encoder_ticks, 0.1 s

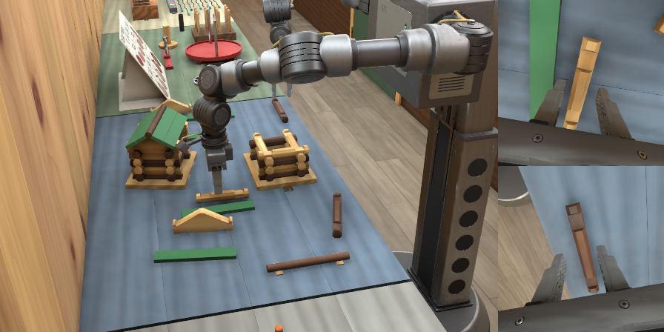R joints 107 58 -124 137 -70 -8 -103, 355 -357 86, 0 0 -100, 100 -2 0, 40. L joints 94 -1 -126 52 -63 24 -36, 649 117 47, 0 1 -100, -5 -100 -1, 40. Torso joints 739. Base. Camera 789 1429 838, -15 -86 -49, -98 19 -4
3264,2705,641,3608,1251,1958,872,40,3115,2042,612,2639,1336,2323,1643,40,739,0,0,2048

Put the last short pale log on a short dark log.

3264,2707,641,3608,1252,1957,871,40,3089,2055,621,2667,1353,2282,1660,40,739,0,0,2048
